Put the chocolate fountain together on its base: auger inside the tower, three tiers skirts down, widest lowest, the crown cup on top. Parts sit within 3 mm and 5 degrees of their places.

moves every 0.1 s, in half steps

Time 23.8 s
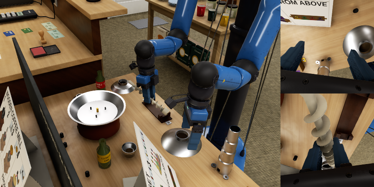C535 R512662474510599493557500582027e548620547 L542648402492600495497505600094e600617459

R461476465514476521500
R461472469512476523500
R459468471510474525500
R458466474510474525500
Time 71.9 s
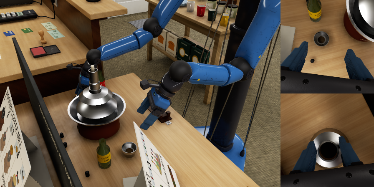C535 R424684510457590490477500597043e517609551 L503653430446584493487500599080e602622473

R500498500500500500460
R500498500500500500490
R500498500500500500490
R500498500500500500490
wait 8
R500474500
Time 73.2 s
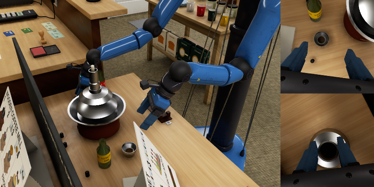C535 R424684510458590490477500597042e517609551 L503653430446584493487500599080e602622473

R500448500
R501426494
R501410488
R500398480
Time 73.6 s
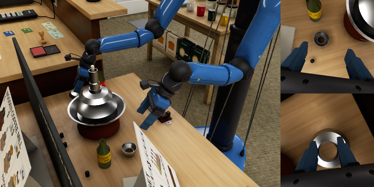C535 R424669509457590490477500597042e520611552 L503653430446584493487500599080e602622473

R502394474500498500500
R503394470
R503396466500498500500
R507396461500498500500
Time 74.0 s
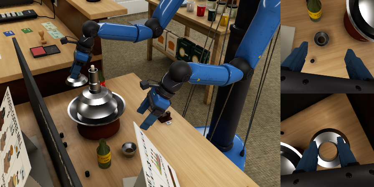C535 R424646503457590489475500597042e518608548 L503653430446584493487500599080e602622473

R511396459500498500500
R512398457500496500500
R516400454500496500500
R520404452500496500500
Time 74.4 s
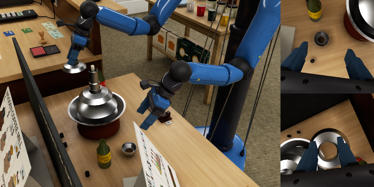C535 R427624493458590488473500596042e514602541 L503653430446584493487500599080e602622473

R526408450500494500500
R533412445500492500500
R541418440500490500500
R549432438500488500500
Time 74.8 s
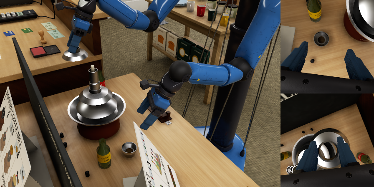C535 R434604481458590486467500594042e512594532 L503653430446584493487500599080e602622473

R557454437500486500500
R559484437500486500500
R555508439500486500500
R544522452500488500500
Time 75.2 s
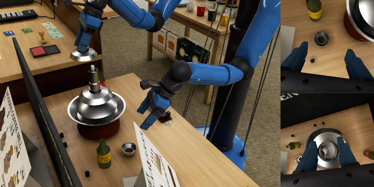C535 R447600467460590482457500590042e516592525 L503653430446584493487500599080e602622473

R531524467500492500500
R517514485
R506502495498498500500
hold
